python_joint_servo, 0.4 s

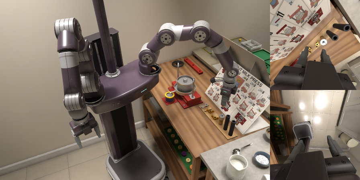R joints 31 -9 30 122 0 37 -31, 282 -319 1098, 1 0 -100, -1 -100 0, 78. L joints 40 41 31 75 -1 33 -21, 396 475 928, -1 1 -100, 31 -95 -1, 42. Torso joints 800. Base. Camera 931 -422 1831, -68 38 -63, 56 82 -11
right.servo_j([0.539, -0.160, 0.522, 2.128, 0.008, 0.644, -0.540])
right.gripper.move(0.078)
left.servo_j([0.699, 0.711, 0.540, 1.316, -0.022, 0.578, -0.369])
left.gripper.move(0.042)
torso.move(0.800)
base.move(0.000, 0.000, 0.000)

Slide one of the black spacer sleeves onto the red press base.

right.servo_j([0.540, -0.161, 0.522, 2.129, 0.009, 0.644, -0.542])
left.servo_j([0.541, 0.787, 0.505, 1.234, 0.003, 0.609, -0.378])
